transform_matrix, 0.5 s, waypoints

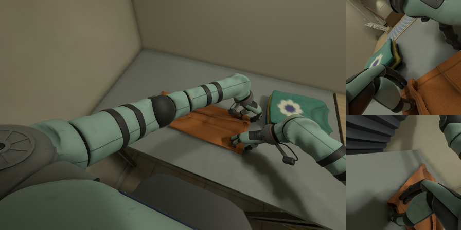R 389 -116 15, 0 0 -100, -9 100 0, 31, tips 12 17 105, 18 61 105, 3 61 105. L 524 -120 14, 0 0 -100, -21 98 0, 32, tips 12 -17 104, 18 -61 105, 4 -61 105. Base. Head 22 53. Camera 106 27 589, 48 23 -85, 38 -92 -4
right matrix: -0.996 -0.091 0.000 0.389 -0.091 0.996 0.004 -0.116 0.000 0.004 -1.000 0.015; gripper: 0.031; thumb: 0.012 0.017 0.105; index: 0.018 0.061 0.105; middle: 0.003 0.061 0.105
left matrix: -0.978 -0.207 -0.004 0.524 -0.207 0.978 0.001 -0.120 0.004 0.002 -1.000 0.014; gripper: 0.032; thumb: 0.012 -0.017 0.104; index: 0.018 -0.061 0.105; middle: 0.004 -0.061 0.105
base: 0.000 0.000 0.000
head: 0.391 0.929

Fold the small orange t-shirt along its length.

right matrix: -0.996 -0.091 -0.001 0.390 -0.091 0.996 -0.001 -0.117 0.001 -0.001 -1.000 0.013; gripper: 0.023; thumb: 0.013 0.026 0.103; index: 0.018 0.057 0.104; middle: 0.003 0.058 0.104
left matrix: -0.978 -0.207 -0.005 0.524 -0.207 0.978 -0.003 -0.120 0.005 -0.002 -1.000 0.011; gripper: 0.020; thumb: 0.013 -0.029 0.102; index: 0.018 -0.053 0.103; middle: 0.004 -0.057 0.104
